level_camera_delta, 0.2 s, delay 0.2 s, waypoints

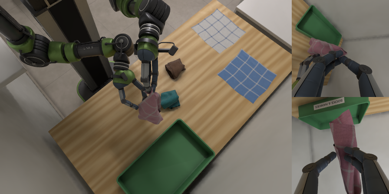R -22 669 207, 53 34 -78, 83 0 56, 18, tips 0 -18 146, 12 18 147, -12 16 147. L 13 515 212, 3 65 -76, -31 -72 -62, 0, tips 0 4 144, 12 -2 146, -12 -3 146. Base. Camera 1750, 1 94 33, 100 -1 0

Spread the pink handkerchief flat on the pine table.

R500500500500500501484t500508500i500491500m500491500 L500500500501500499500t500479487i500519489m500519489 B500500500
